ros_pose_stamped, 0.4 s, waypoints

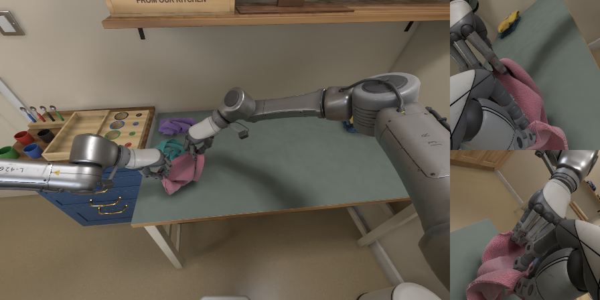R 593 99 950, 12 20 -97, -36 92 15, 0, tips 19 50 132, 31 62 136, 6 62 136, -12 55 131. L 523 222 909, 13 -7 -99, -45 89 -12, 0, tips 18 -49 131, 17 -64 136, 5 -60 135, -11 -57 132. Base. Head 0 46. Camera 137 2 1442, 69 0 -72, 0 -100 0
right_pose: {position: {x: 0.5930, y: 0.0987, z: 0.9497}, orientation: {x: -0.179, y: 0.977, z: 0.091, w: 0.076}}
right_gripper: {position: 0.0000}
right_thumb: {thumb_x: 0.0187, thumb_y: 0.0502, thumb_z: 0.1317}
right_index: {index_x: 0.0308, index_y: 0.0617, index_z: 0.1361}
right_middle: {middle_x: 0.0060, middle_y: 0.0622, middle_z: 0.1356}
right_ring: {ring_x: -0.0117, ring_y: 0.0548, ring_z: 0.1314}
left_pose: {position: {x: 0.5226, y: 0.2224, z: 0.9086}, orientation: {x: -0.233, y: 0.970, z: -0.047, w: 0.056}}
left_gripper: {position: 0.0000}
left_thumb: {thumb_x: 0.0185, thumb_y: -0.0487, thumb_z: 0.1313}
left_index: {index_x: 0.0174, index_y: -0.0644, index_z: 0.1355}
left_middle: {middle_x: 0.0052, middle_y: -0.0602, middle_z: 0.1349}
left_ring: {ring_x: -0.0110, ring_y: -0.0566, ring_z: 0.1317}
base: {forward: 0.0000, left: 0.0000, turn_left: 0.000}
head: {pan: 0.001, tilt: 0.801}

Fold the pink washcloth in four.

right_pose: {position: {x: 0.5958, y: 0.0595, z: 0.9941}, orientation: {x: -0.164, y: 0.978, z: 0.090, w: 0.094}}
right_thumb: {thumb_x: 0.0218, thumb_y: 0.0795, thumb_z: 0.1146}
right_index: {index_x: 0.0209, index_y: 0.0393, index_z: 0.1252}
right_middle: {middle_x: 0.0062, middle_y: 0.0500, middle_z: 0.1293}
right_ring: {ring_x: -0.0117, ring_y: 0.0547, ring_z: 0.1314}
left_pose: {position: {x: 0.5363, y: 0.1961, z: 0.9649}, orientation: {x: -0.148, y: 0.984, z: -0.056, w: 0.077}}
left_thumb: {thumb_x: 0.0215, thumb_y: -0.0765, thumb_z: 0.1161}
left_index: {index_x: 0.0216, index_y: -0.0400, index_z: 0.1255}
left_middle: {middle_x: 0.0055, middle_y: -0.0508, middle_z: 0.1300}
left_ring: {ring_x: -0.0110, ring_y: -0.0556, ring_z: 0.1317}
base: {forward: -0.0001, left: 0.0000, turn_left: 0.000}
